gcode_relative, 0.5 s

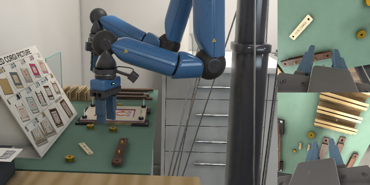R 483 -257 137, 9 2 -100, 41 -91 2, 25. L 350 271 81, 0 0 -100, -42 -91 0, 42. Base. Camera 176 1348 418, 7 -97 -23, -100 -7 0

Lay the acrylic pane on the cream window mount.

T1 G91 G1 X63.9 Y-13.8 Z37.4 A-0.6 B-4.0 C19.7 S24.7
T2 G91 G1 X-15.4 Y23.6 Z-7.3 A0.0 B0.0 C-19.6 S42.0
